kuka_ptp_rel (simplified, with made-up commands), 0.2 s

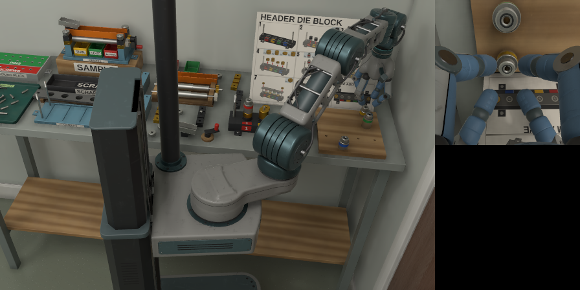R joints -17 -28 44 57 -1 78 -79, 573 396 86, 0 0 -100, -56 83 0, 39, tips 0 -29 157, 29 0 157, 0 29 158, -29 0 158. Torso joints 545. Base. Camera -25 -837 963, 7 75 -65, 100 -7 3

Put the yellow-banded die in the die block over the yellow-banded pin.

PTP_REL {A1 0.94, A2 -1.14, A3 0.91, A4 2.62, A5 0.09, A6 -3.54, A7 0.11}
GRIP(39.1)
